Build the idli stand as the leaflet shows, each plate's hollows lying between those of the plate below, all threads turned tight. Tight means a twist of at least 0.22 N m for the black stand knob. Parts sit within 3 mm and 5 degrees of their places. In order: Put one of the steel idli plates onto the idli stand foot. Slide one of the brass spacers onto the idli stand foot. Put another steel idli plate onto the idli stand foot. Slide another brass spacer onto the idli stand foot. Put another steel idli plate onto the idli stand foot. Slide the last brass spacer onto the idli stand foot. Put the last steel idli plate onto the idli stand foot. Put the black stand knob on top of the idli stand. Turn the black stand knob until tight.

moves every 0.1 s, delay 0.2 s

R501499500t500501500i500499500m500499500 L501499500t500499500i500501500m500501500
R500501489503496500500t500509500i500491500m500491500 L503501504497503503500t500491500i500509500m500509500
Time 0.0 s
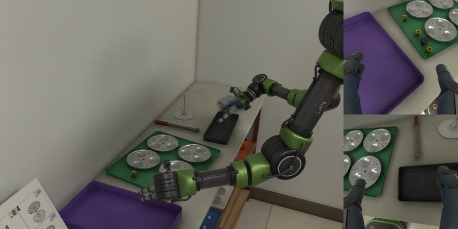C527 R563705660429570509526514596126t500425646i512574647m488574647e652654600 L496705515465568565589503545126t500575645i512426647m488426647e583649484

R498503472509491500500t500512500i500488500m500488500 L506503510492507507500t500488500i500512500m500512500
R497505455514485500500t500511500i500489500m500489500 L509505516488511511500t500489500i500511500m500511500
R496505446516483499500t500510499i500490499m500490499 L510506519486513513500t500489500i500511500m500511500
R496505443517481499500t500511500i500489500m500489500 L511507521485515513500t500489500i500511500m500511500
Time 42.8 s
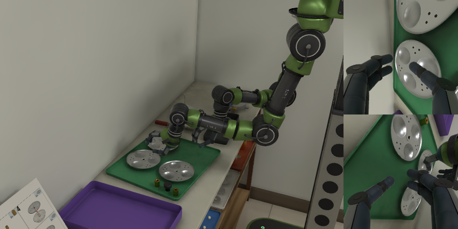C527 R532718615436571470431430482022t500480646i512519647m488519646e633680669 L481721611435562544551578463029t500524646i512477647m488478647e595682585

R492502462 L496497452494525494500
L510498458494525494500
L524497466494525494500
L536497472494524495500
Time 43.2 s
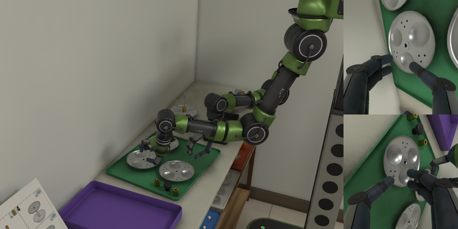C527 R526719597440573467429433479022t500480646i512519647m488519646e621673659 L476721595452569555542573446029t500524646i512477647m488478647e583678580

L545498477494524495500
L542499482495520495500
L528499489497514497500
L514499495498507498500
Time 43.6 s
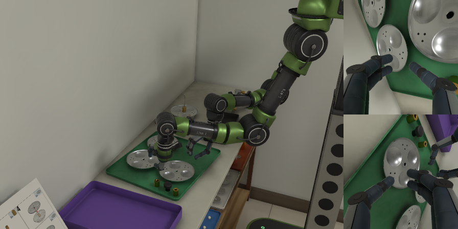C527 R526719597440573466429433479022t500480646i512519647m488519646e620672658 L487720585472575560530567432029t500524646i512477647m488478647e582677576

hold
hold
hold
hold
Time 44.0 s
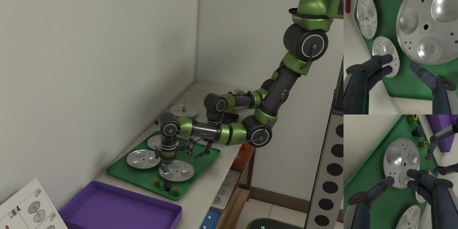C527 R526719597441573466429433479022t500480646i512519647m488519646e620672658 L492721583479576561525564428029t500524646i512477647m488478647e584678576

hold
hold
L501498502
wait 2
L502499502
R502499501
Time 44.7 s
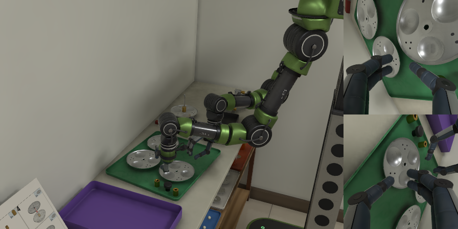C527 R526719597441573466429433479022t500480646i512519647m488519646e620672658 L492720583479577561525564428029t500524646i512477647m488478647e584678576

hold
hold
R501503501 L501511500
R501506501 L501523501
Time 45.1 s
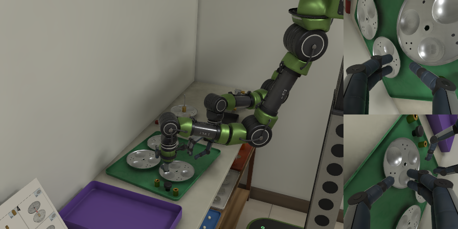C527 R526719597440573466429433479022t500480646i512519647m488519646e620672658 L492720584479577561525564428029t500524646i512477647m488478647e584678576

R501507501 L500527501
R501504501 L499523501
L498516501
L498511501
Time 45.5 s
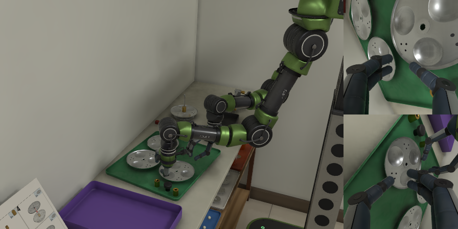C527 R526721597440573466429433479022t500480646i512519647m488519646e620672658 L492727584479577561525564428029t500524646i512477647m488478647e585678576

L498507501
hold
hold
Lt500503501
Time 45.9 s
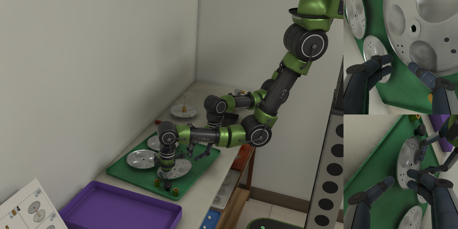C527 R526721597440573466429433479022t500480646i512519647m488519646e620672658 L491730584479577561525564428027t500521645i512477647m488478647e584678576

Lt500504501
Lt500505501
R500500500499500501500
R496507499495500504500 Lt500506501
R490514497490501506500
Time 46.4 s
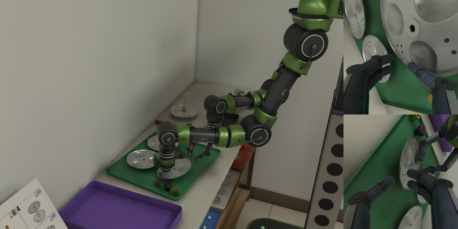C527 R526721597440573466429433479022t500480646i512519647m488519646e620672658 L491730584479577561525564428026t500521645i512477647m488478647e584678576

R484515495490501505500 Lt500507502
R481511492
R478506490 L502501500t500507502
R478504489499500501500 Lt500507502
